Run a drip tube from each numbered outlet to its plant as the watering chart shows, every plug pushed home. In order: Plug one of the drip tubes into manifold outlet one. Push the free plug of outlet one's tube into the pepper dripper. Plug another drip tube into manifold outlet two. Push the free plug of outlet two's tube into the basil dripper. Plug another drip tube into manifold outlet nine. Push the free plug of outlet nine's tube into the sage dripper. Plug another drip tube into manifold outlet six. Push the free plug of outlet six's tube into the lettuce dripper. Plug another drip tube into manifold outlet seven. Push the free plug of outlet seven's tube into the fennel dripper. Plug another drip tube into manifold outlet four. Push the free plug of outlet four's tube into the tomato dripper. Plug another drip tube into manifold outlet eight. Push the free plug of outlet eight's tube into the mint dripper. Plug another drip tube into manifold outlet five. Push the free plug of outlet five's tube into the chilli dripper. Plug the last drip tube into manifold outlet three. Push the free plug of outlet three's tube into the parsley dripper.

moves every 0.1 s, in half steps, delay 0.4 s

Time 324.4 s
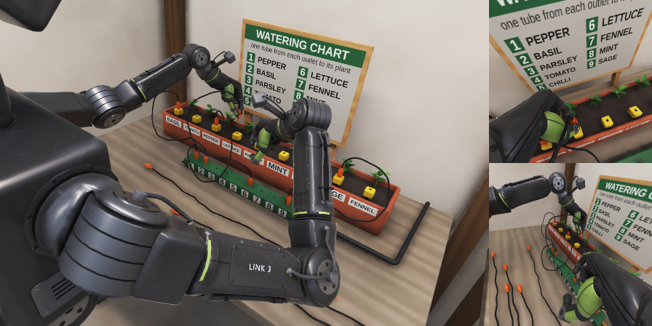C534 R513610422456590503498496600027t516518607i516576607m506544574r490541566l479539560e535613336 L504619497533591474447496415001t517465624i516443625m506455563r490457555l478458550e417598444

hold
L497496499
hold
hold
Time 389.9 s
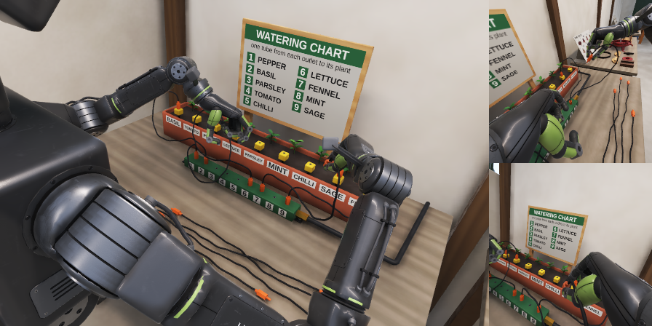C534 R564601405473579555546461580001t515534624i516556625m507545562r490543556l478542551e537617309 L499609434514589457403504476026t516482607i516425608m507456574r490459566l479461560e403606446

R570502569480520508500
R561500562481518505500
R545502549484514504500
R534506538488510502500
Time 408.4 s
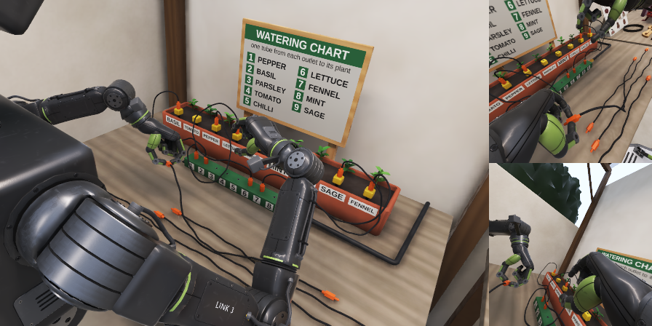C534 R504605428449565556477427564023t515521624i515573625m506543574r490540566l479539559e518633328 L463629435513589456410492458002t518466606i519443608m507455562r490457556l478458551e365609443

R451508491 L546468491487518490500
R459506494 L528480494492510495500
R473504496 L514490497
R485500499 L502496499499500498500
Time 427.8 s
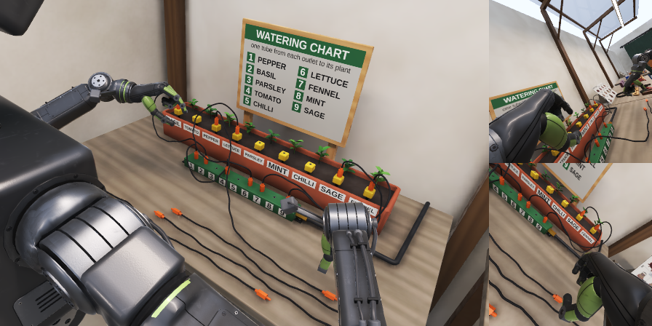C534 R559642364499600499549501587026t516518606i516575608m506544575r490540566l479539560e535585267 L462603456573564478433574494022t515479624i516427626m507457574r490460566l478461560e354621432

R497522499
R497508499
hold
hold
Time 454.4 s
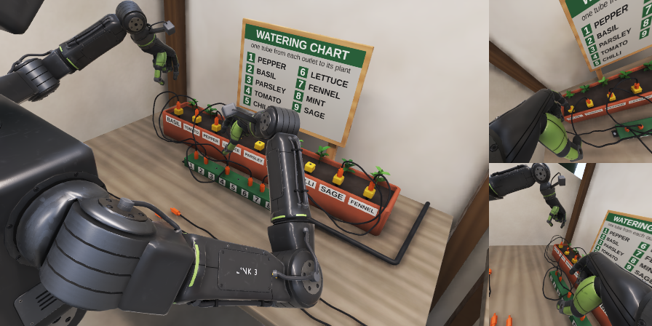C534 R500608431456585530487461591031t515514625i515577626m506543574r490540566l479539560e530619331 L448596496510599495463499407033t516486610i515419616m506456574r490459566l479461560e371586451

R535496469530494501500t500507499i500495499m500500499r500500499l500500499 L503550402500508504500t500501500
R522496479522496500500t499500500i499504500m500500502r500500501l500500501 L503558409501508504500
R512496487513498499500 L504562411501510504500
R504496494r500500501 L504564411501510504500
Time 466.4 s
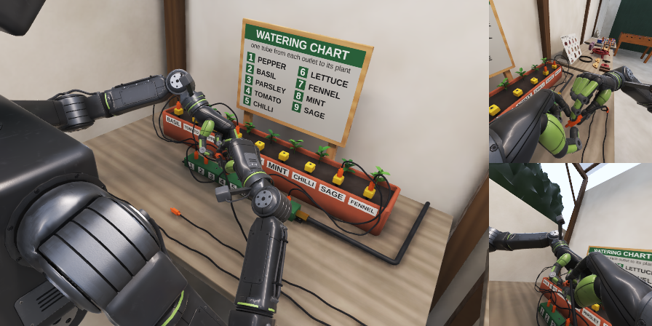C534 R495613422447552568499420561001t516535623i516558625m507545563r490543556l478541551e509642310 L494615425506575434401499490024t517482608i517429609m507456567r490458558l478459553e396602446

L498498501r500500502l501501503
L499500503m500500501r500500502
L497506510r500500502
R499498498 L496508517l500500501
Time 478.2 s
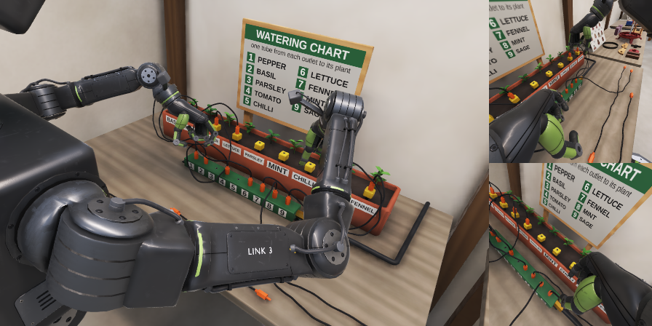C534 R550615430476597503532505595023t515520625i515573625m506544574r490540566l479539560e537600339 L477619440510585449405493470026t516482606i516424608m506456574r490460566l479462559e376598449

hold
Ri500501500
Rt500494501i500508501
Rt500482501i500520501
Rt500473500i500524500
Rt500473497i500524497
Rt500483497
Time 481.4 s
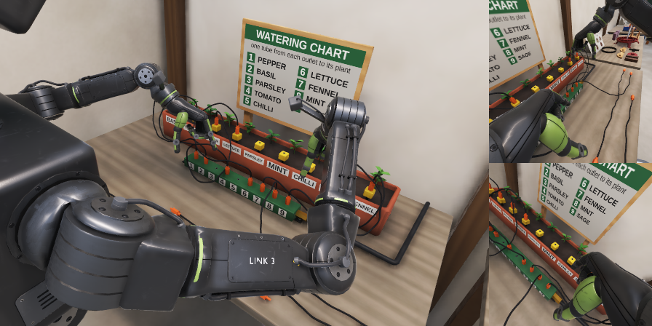C534 R552616419480598503535504594049t515502624i515589623m506544574r490540566l479539560e539603329 L477617441519586453404506473050t516498624i515408626m506456574r490460566l479462559e373600448

R523508394496510495500t500505492i500498498 L501478504514508464500t500497500i500512500
R522514397496510495500t499499500 L503478503514508464500t500499500i500505500
R522520397496510495500t500501499 L503478503515508466500t500499500i500504500
R520526402497510493500 L503478503513508467500t500498500i500503500
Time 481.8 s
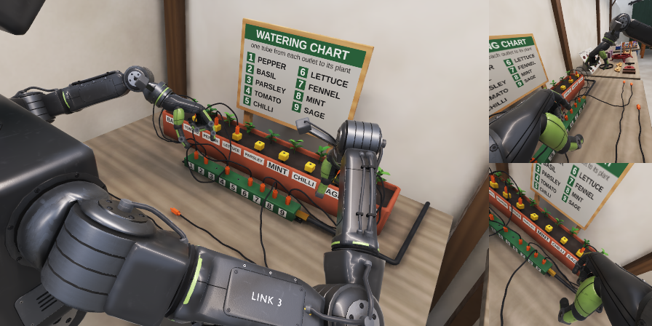C534 R557618396484599503543504590030t516515609i516576608m506544574r490540566l479539560e542603306 L479612442538584461408533481030t515483624i515418625m506456574r490460566l479462559e368605446

R518532407497508493500e478418388 L501480504513508467500t499500500i500502500
R516532419498508494500e479364403 L500484504511506472500t500499500
R514530430498508494500e480330437 L500486504508506477500t500496500i500503500l500499500
R512530431496506495500e474340467 L501488504508504482500t500501500i500499500
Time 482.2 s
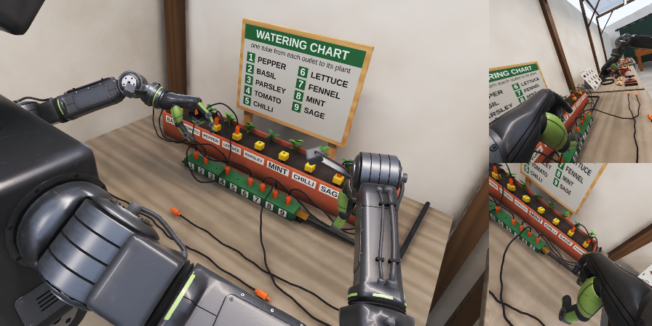C534 R563623374489599502550503587027t516517607i516575608m506544574r490540566l479539560e539596281 L481607443556576467418557491025t515481624i515425625m506456574r490460566l479462559e366611442

R514534421499508496500e469374480 L501492504506504487500t500495499i500505499m500500499r500500499e505512492
R520540408500510494500 L500494500505502490500t500501500i499500500m501500500r500501500
R519542407498510494500 L497496499m501500500
R515546412498510494500 Lt500501501m500500501
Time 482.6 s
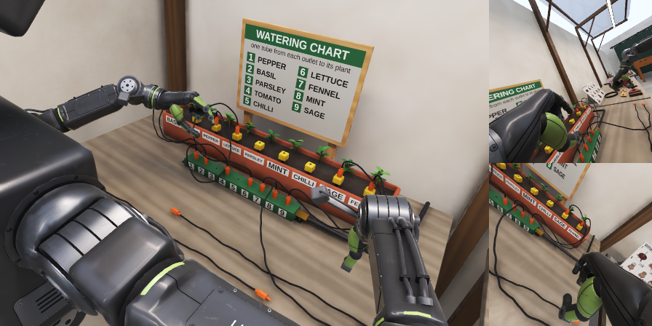C534 R566630357494600500554503584026t516518606i516575608m506544574r490540566l479539560e534564266 L482604444568567470430571499022t515479624i516427625m506456574r490460566l478461559e367617439

R512556433498508494500
R508564454 Lr500499500
R502566478499502498500
R499558492
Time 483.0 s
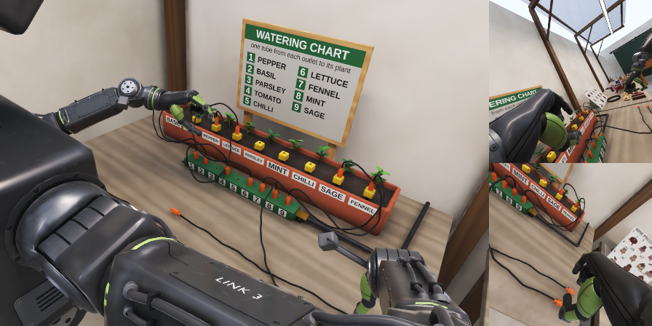C534 R571640337498600500561502580026t516518606i516575608m506544574r490540566l479539560e527548263 L482603444570564470433574502022t515479624i515427625m507457574r490460566l478461559e367618438

R498538501
R498518501
R498504501
hold
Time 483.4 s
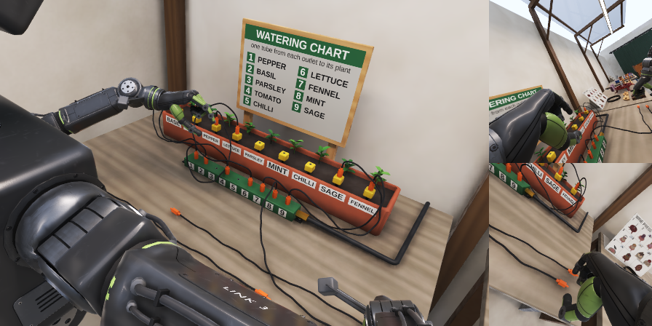C534 R572654331499600499562501578026t516518606i516575608m506544574r490540566l479539560e529556262 L482603444570565470433574502022t515479625i515427625m506457575r490460566l478461559e367618438

R497498499
hold
hold
hold
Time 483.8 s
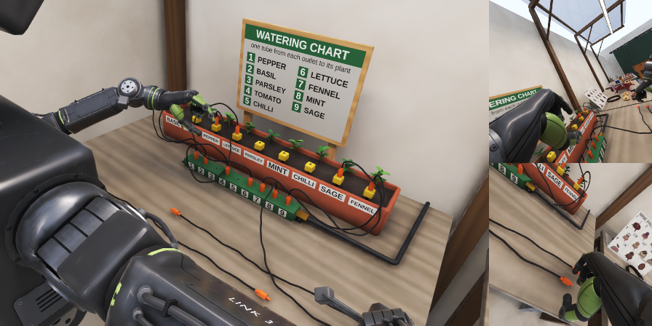C534 R572657331499600499562501578026t516518606i516575608m506544574r490540566l479539560e530559262 L482603445570565470433574502022t515479625i515427625m506457575r490460566l478461559e367618438

hold
hold
hold
L496498500
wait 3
R507506502500498500500t501505500i501495500
R515518505500496500500
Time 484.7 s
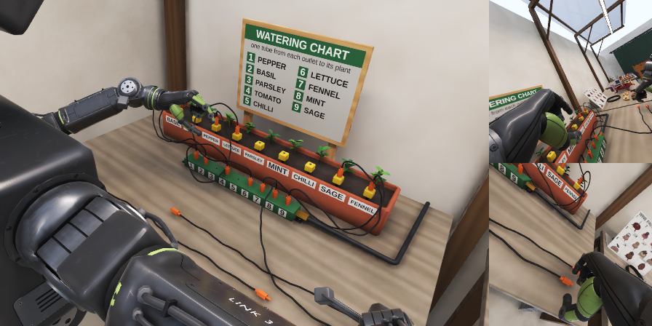C534 R572657331500600499562501578026t516518606i516575608m506544574r490540566l479539560e530559262 L482603445570565470433574501022t515479625i515427625m506457575r490460566l478461559e367618438

R520528507500496500500i501495500
R521532509499496498500i500495500
R515530505499494498500i500495500
R507524502500494500500t499496500i500495500
R503518501500496500500i501495500
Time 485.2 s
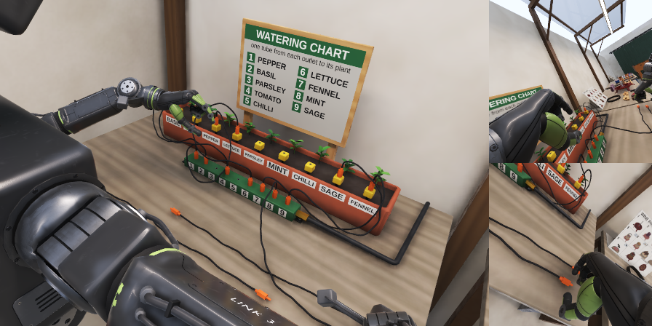C534 R574660332499600499561502579020t517522606i517571608m506544574r490540566l479539560e532563264 L482603445570565470433574501022t515479625i515427625m506457575r490460566l478461559e367618438

R498512501i501495500
R497504499501498497500i501495500
R497500499i500495500
Ri500495500
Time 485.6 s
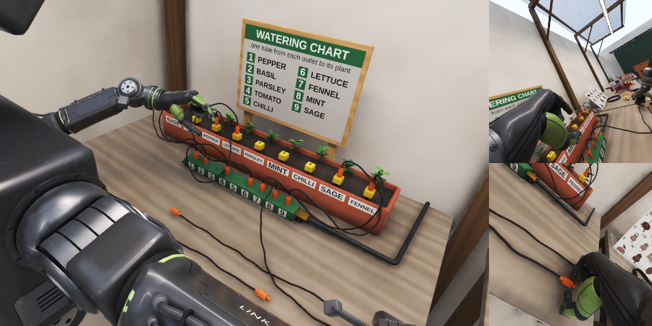C534 R577667333499600498558502582018t517522606i517566608m506544574r490540566l479539560e534569265 L482603444570565470433574502022t515479625i515427625m506457575r490460566l478461559e367618438

Ri500495500
Ri500495500
Ri500495500
Ri500495500
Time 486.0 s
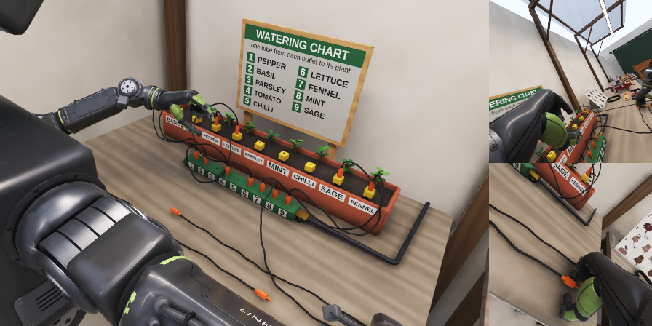C534 R578668333500600499557501582018t516519606i518560608m506544574r490540566l479539560e534570265 L482603445570565470433574501022t515479625i515427625m506457575r490460566l478461559e367618438

Ri500495500
Rt500503499i500499499
Rt501507499i501497498m500500497r500501498l500500498
Rt501510498i501495496r500500497l501500497
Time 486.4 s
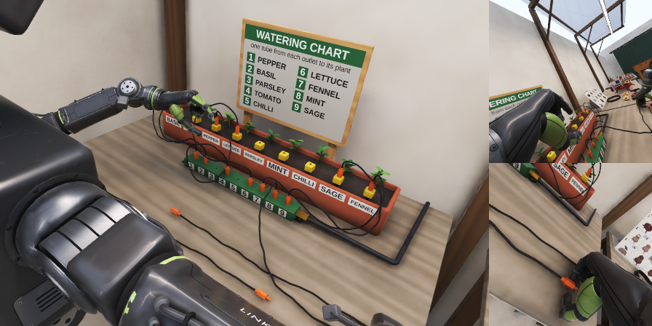C534 R578668333500600499557501582015t516519606i519555608m506544574r490540566l479539560e534570265 L482603445570565470433574501022t515479625i515427625m506457575r490460566l478461559e367618438

Ri501494497m500500497r500500497
Rt501506498i501493497m500500497r500500497l501501497
Rm500500497r500500497
Ri501492496m500500497l500500498
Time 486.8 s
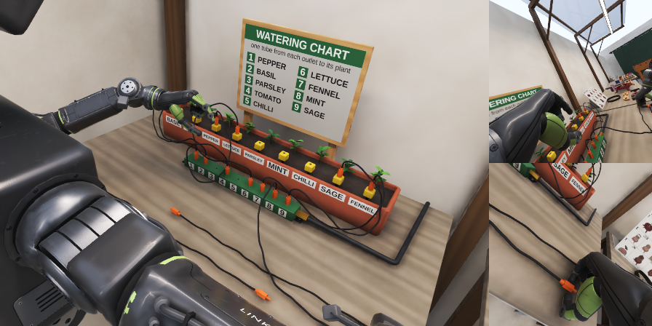C534 R577669333500600499557501582009t516524606i519552606m506544573r490540565l479539559e534570265 L482603444570565470433574502022t515479625i515427625m506457575r490460566l478461559e367618438

Rt500504498i501492496m500500497r500500497l500500498
Rm500500497l500500498
hold
Rm500500497r500501498l500501498
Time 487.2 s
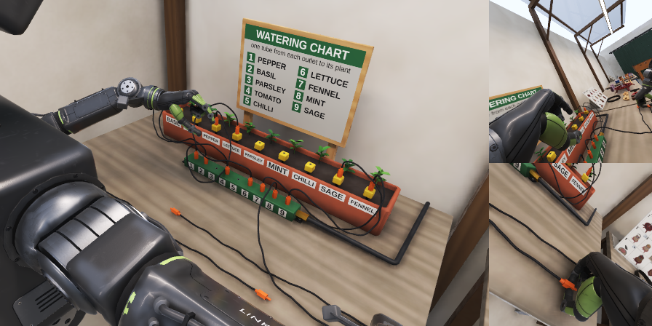C534 R577668332500600499557501582005t517528606i519552607m506544569r490540561l479540555e534570265 L482603444570565470433574502022t515479625i515427625m506457575r490460566l478461559e367618438

hold
hold
Rt503503498m500501498r500501499l500501499
hold
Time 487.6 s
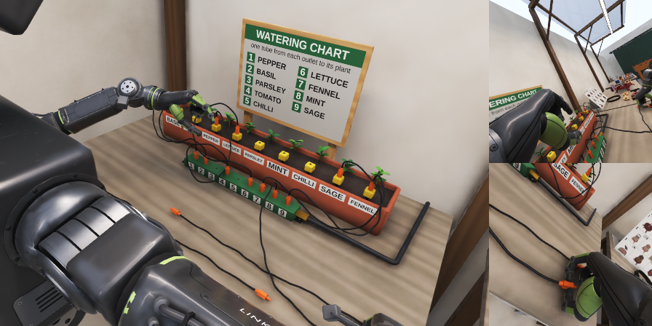C534 R577668333500600499557501582004t516528606i525551607m506544566r490540559l479540553e534570265 L482603444570565470433574502022t515479625i515427625m506457575r490460566l478461559e367618438

hold
R498494501i496492495r499501499
R496484501
R489468511500496504500
R478452521500494506500
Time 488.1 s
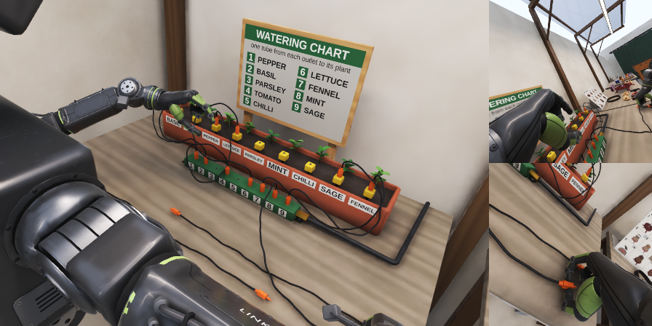C534 R577668333500600499557501582004t517528607i525551607m506545563r490542557l478542551e534570265 L482603444570565470433574502022t515479625i515427625m506457575r490460566l478461559e367618438

R466436535502490510500
R456426547503486514500
R446426555504484516500
R444432560505484517500
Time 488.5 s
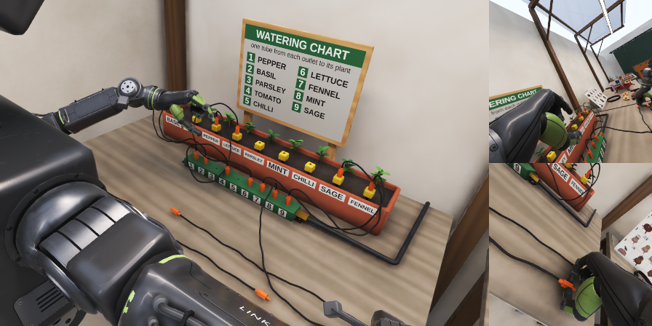C534 R576664334498600499555502583005t519529607i520552608m506545562r490542556l478542551e533566265 L482603444570565470433574501022t515479625i515427625m506457575r490460566l478461559e367618438

R440444566505482517500
R433456571503482518500
R430464574503484518500
R430468574504484516500
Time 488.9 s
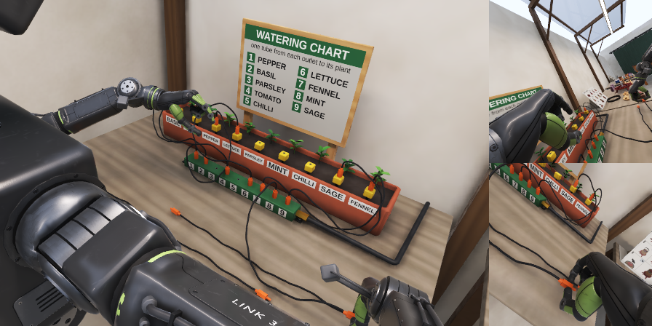C534 R566649345488599500546506589005t519529607i520552608m506545562r490542556l478542551e533563264 L482603445570565470433574501022t515479625i515427625m506457575r490460566l478461559e367618438

R428470575504484516500
R427470578504484516500
R427470578504484516500
R429470577503484518500
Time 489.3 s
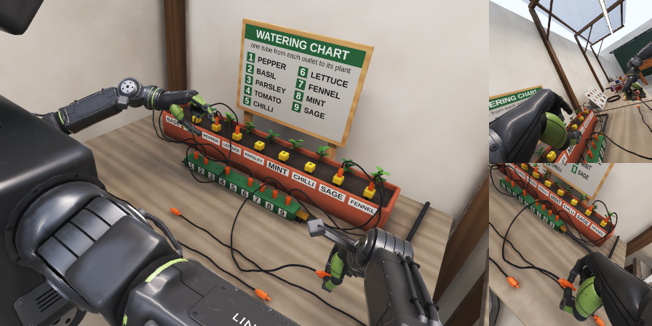C534 R552640361475597500533509594005t519529607i520552608m506545562r490542556l478542551e536577268 L482603445570565470433574501022t515479625i515427625m506457575r490460566l478461559e367618438

R429470577503484518500e513558587
R427470578504482516500e510546591
R427470576504482516500
R428472575504484516500
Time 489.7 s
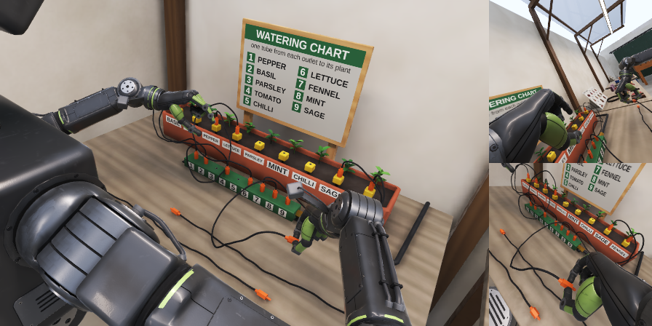C534 R536634378463593499520509597005t519529607i520552608m506545562r490542556l478542551e539597283 L482603445570565470433574502022t515479625i515427625m506457575r490460566l478461559e367618438

R429472577505484517500t498502498r500501500
R429472577505484517500 L499498496
R427470578504484516500 L499500487
R428470575504484516500 L501500476
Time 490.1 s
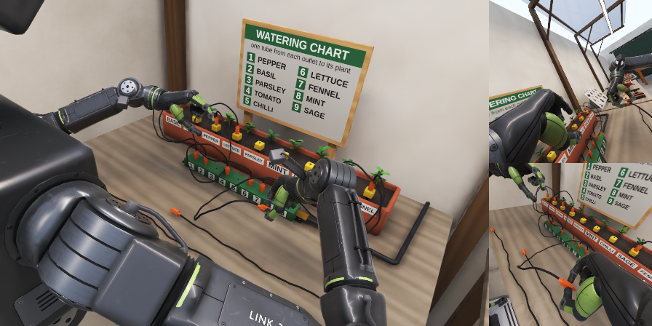C534 R520628395452588495506509599005t519529607i520552608m506545562r490542556l478542551e540606303 L482603445570565470433574501022t515479625i515427625m506457575r490460566l478461559e367618438

R431472572504486516500 L503504463
R437474565503488514500 L506506450
R452480549504490511500 L508508450
R469486531503494507500 L509506456
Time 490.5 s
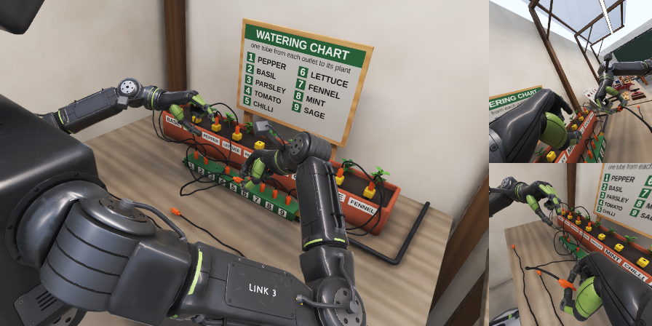C534 R505622413442581491493506600005t518528606i520551608m506545562r490543556l478542551e537610325 L482603443570564470433574501022t515479625i515427625m506457575r490460566l478461559e367618438

R486492514 L505504470
L504500483
hold
hold
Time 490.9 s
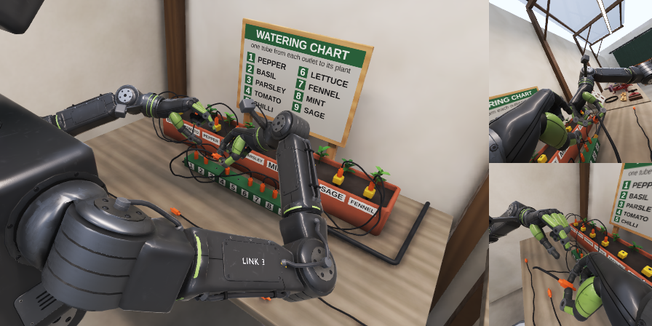C534 R493617425436575487483503599005t518528606i520551608m506545562r490543556l478542551e532610339 L483605434570565470433574501022t515479625i515427625m506457575r490460566l478461559e366619437

L499498498
Ri501491493
hold
R499498498500498500500
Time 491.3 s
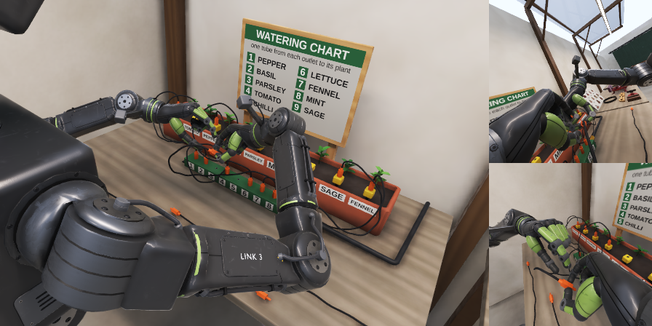C534 R492617427435575487483503599005t518528606i520551608m506545562r490543556l478542551e532610340 L484606431570564470433574501022t515479625i515427625m506457575r490460566l478461559e366619437

hold
hold
hold
hold
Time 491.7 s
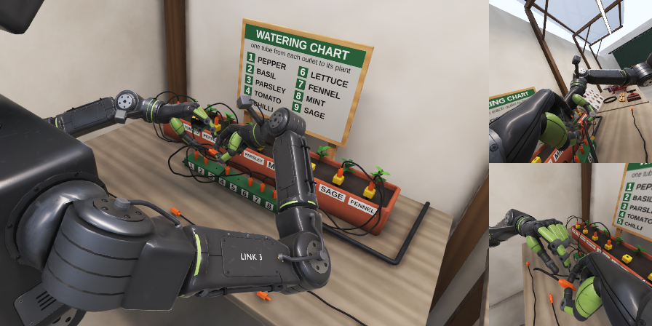C534 R492617427435575487483503599005t518528606i520551608m506545562r490543556l478542551e532610340 L484606431570564470433574501022t515479625i515427625m506457575r490460566l478461559e366619437

hold
L500498496
hold
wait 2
B504500500
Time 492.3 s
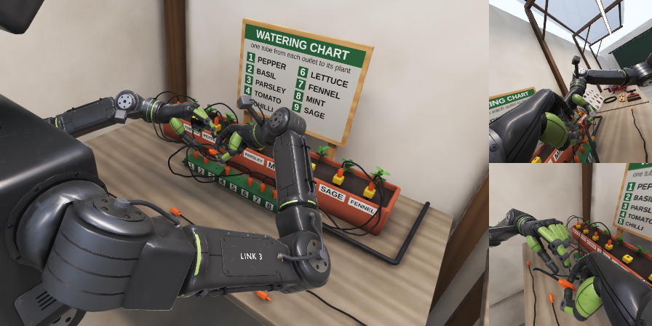C534 R492617427435575486482503598005t518528606i520551608m506545562r490543556l478542551e532610340 L484606431570564470433574501022t515479625i515427625m506457575r490460566l478461559e366619437

B513500500
R500500500 B524499500
Rt498502499 B528499500
L507502506 B523499500
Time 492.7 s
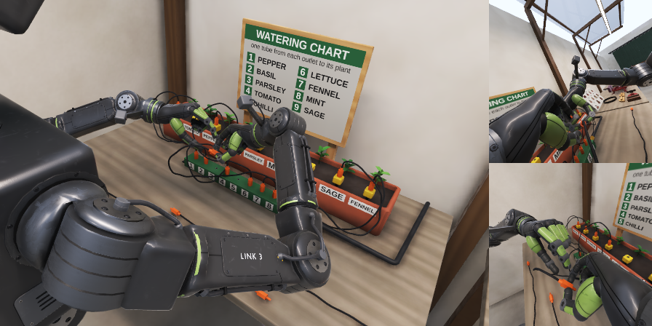C534 R492616427435575486482503598005t518528606i520551608m506545562r490543556l478542551e532610341 L485606431570564470433574502022t515479625i515427625m506457575r490460566l478461559e366619437

B512499500
hold
hold
hold
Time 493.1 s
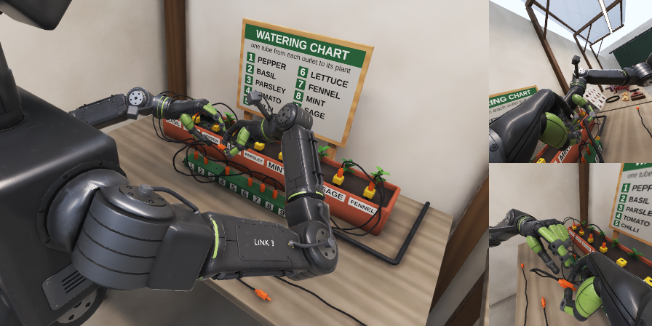C534 R499617436435575486482503598005t518528607i520551608m506545562r490543556l478542551e538610349 L492607440570565470433574501022t515479625i515427625m506457575r490460566l478461559e373620445

hold
hold
hold
hold
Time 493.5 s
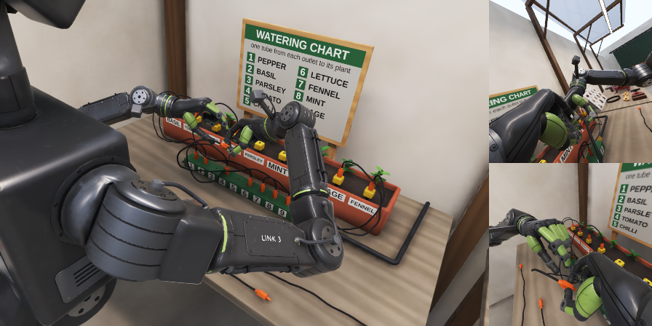C534 R498616434435575487482502598005t518528607i520551608m506545562r490543556l478542551e539610349 L491605438571564470433574502022t515479625i515427625m506457575r490460566l478461559e373619446

hold
hold
hold
hold
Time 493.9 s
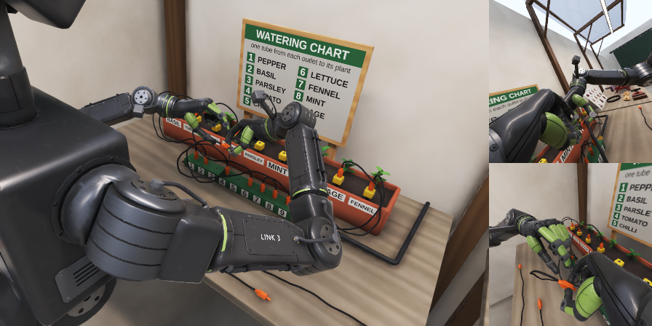C534 R499617436435575486482503598005t518528607i520551608m506545562r490543556l478542551e539610349 L492606440570564470433574501022t515479625i515427625m506457575r490460566l478461559e373619446

hold
hold
hold
hold
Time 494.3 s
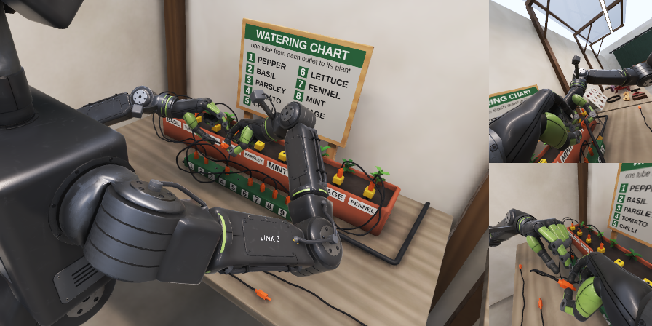C534 R499617436435575486482503598005t518528607i520551608m506545562r490543556l478542551e539610349 L492606440570564470433574501022t515479625i515427625m506457575r490460566l478461559e373619446

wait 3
L505506490499494496500t500494499i500504500
L507516480495490493500
L510522475492486490500t500494500i500505500
L513520478491482488500i500505500
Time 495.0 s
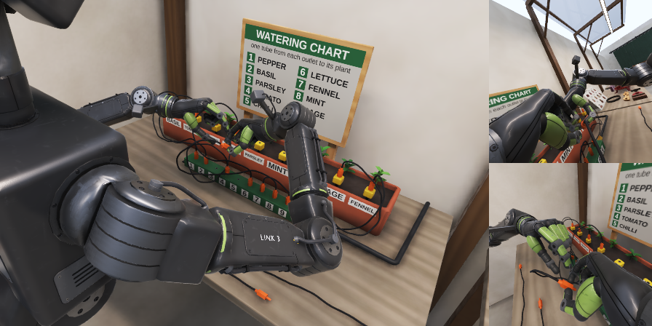C534 R499617436435575486482503598005t518528607i520551608m506545562r490543556l478542551e539610349 L492606440570564470433574501022t515479625i515427625m506457575r490460566l478461559e373619446

L512516487494484490500t500498500
L508510493495488491500t500497499i501503499m500500499
L505504496496492495500t500492498i501508498m500500497r500500498l501500499
Lt500498500i500502500m500500499r500501500l501500500
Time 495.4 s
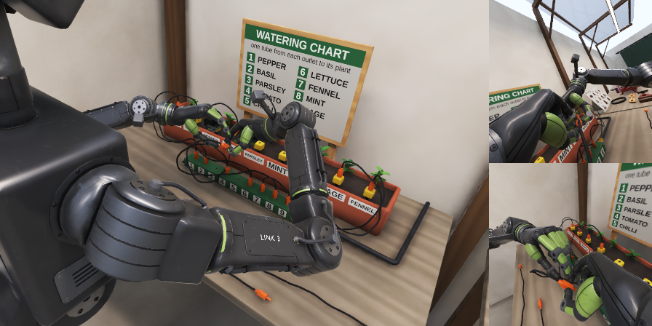C534 R499617436435575486482503598005t518528607i520551608m506545562r490543556l478542551e539610349 L494610436576559474437578493014t515473624i515431625m506457575r490460566l478461559e372624442

Lt500495499i500506499m500500499r500500498l501500499
Lt501491498i501509498m500500497r500500497l500500497
Lt500503501i500498501m500500501r500500501l500500501
Lt499506501i499494501m500500502
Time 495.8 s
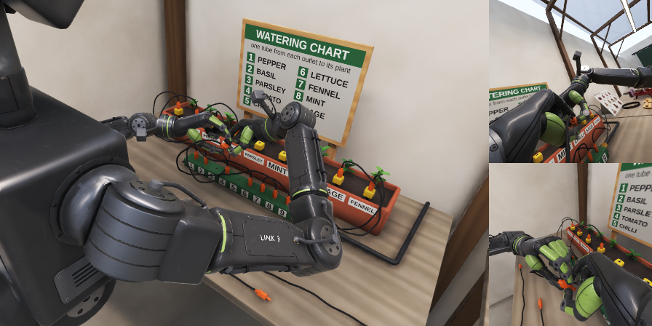C534 R499617436435575486482503598005t518528607i520551608m506545562r490543556l478542551e539610349 L496612435581554478442580485006t515468623i516438624m506457573r490460565l479461559e372628438

Lt500501501i500498501
Lt501491498i501509498m500500499r500499499l500500499
L497496499t502482495i503517495m500500497r500500497l500500497
Lt500496501i500503501m500500501r500499500l500501500
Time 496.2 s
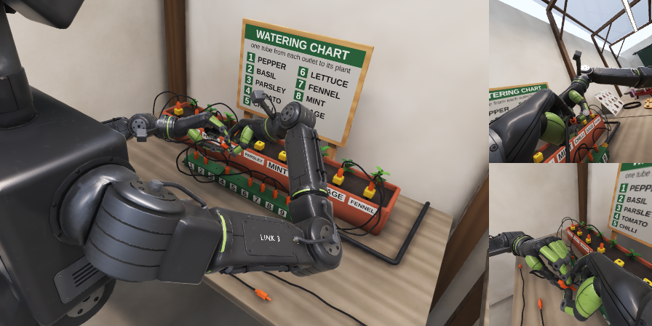C534 R499617436435575486482503598005t518528607i520551608m506545562r490543556l478542551e539610349 L496612435581554478442580485004t515467624i516439625m506457572r490460564l479461558e372628438

Lt500497499i500502499m500500501r500500501l500500501
L499498498t501489496i501510496m500500499r500500499l500500499
Lt502481492i503518492m500500497r500500497l501499497
Lt502480493i503518493m500500497
